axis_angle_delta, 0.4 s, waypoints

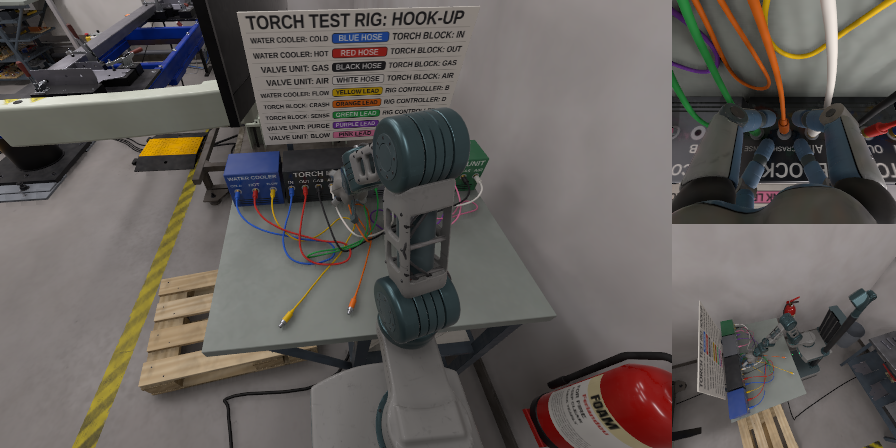R 696 53 81, 68 0 -73, 52 71 48, 42, tips 0 -28 157, 28 0 157, 0 33 159, -33 0 159. Base. Head -6 49. Camera 17 155 687, 66 -7 -75, -10 -100 0

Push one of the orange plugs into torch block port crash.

position: 0.5 0.1 0.0; rotation: 0.04 -0.99 -0.12 0.4; gripper: 1.1; thumb: 0.0 1.4 -0.1; index: -1.5 0.0 -0.2; middle: 0.0 -1.9 -0.3; ring: 1.8 0.0 -0.3
head: -0.1 0.0
